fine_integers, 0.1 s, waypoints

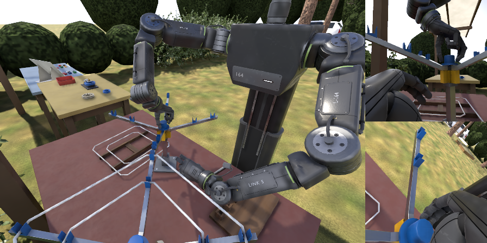R 400 -235 252, -1 1 -100, -99 -15 0, 36, tips 12 15 105, 20 64 105, 5 64 105, -8 34 55, -18 33 50. L 423 -66 160, -41 -74 -53, -52 67 -53, 40, tips 12 -13 105, 20 -66 105, 5 -65 105, -9 -34 55, -18 -33 50. Base. Camera 774 274 641, -59 -62 -52, -72 69 1
40022,-23451,25176,-23737,20472,215,3606,1205,1529,10470,2037,6416,10543,524,6375,10542,-797,3419,5512,-1815,3286,4971,42303,-6598,15967,4478,-22591,9778,4043,1226,-1257,10481,2004,-6575,10519,540,-6546,10540,-851,-3404,5539,-1836,-3289,4986,0,0,0

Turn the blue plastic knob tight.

40042,-23580,25274,-27811,14667,46,3587,1218,1588,10471,2035,6422,10541,522,6346,10539,-796,3420,5430,-1792,3281,4943,42286,-6592,15969,4476,-22665,9689,4127,1301,-1229,10492,1946,-6639,10537,537,-6550,10537,-853,-3410,5522,-1789,-3284,4919,-46,-10,1
